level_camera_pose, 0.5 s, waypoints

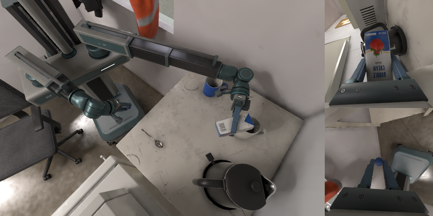R -239 738 357, 30 85 43, -74 49 -46, 26. L 233 566 158, -31 13 -94, 23 97 5, 54. Camera 1585, -5 90 42, 100 6 0
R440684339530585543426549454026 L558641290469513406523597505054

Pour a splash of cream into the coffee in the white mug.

R440684339530585543426549454020 L558638290467507406508600505051
